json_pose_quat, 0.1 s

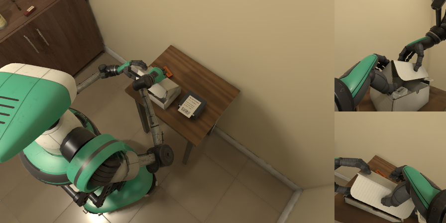R 519 -2 936, 15 18 -97, 99 -1 15, 68, tips 15 4 124, 21 86 125, 4 86 125, -12 87 122, -28 89 109. L 510 89 899, 23 -93 -30, -72 5 -69, 59, tips 13 -14 124, 21 -87 125, 4 -88 125, -13 -89 122, -27 -85 109. Base. Camera 56 -476 1998, 31 26 -92, 64 -77 0
{"right": {"position": [0.519, -0.002, 0.936], "rotation": [0.008, -0.701, -0.703, -0.117], "gripper": 0.068, "thumb": [0.015, 0.004, 0.124], "index": [0.021, 0.086, 0.125], "middle": [0.004, 0.086, 0.125], "ring": [-0.012, 0.087, 0.122], "little": [-0.028, 0.089, 0.109]}, "left": {"position": [0.510, 0.089, 0.899], "rotation": [0.151, 0.386, -0.708, 0.572], "gripper": 0.059, "thumb": [0.013, -0.014, 0.124], "index": [0.021, -0.087, 0.125], "middle": [0.004, -0.088, 0.125], "ring": [-0.013, -0.089, 0.122], "little": [-0.027, -0.085, 0.109]}, "base": [0.000, 0.000, 0.000]}

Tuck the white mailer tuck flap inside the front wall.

{"right": {"position": [0.524, -0.002, 0.926], "rotation": [0.004, -0.701, -0.703, -0.119], "gripper": 0.063, "thumb": [0.013, 0.009, 0.124], "index": [0.021, 0.087, 0.125], "little": [-0.028, 0.089, 0.110]}, "left": {"position": [0.509, 0.100, 0.901], "rotation": [0.152, 0.387, -0.709, 0.569], "gripper": 0.062, "thumb": [0.014, -0.013, 0.124], "index": [0.021, -0.090, 0.125], "middle": [0.004, -0.091, 0.125], "ring": [-0.013, -0.091, 0.122], "little": [-0.027, -0.086, 0.109]}}
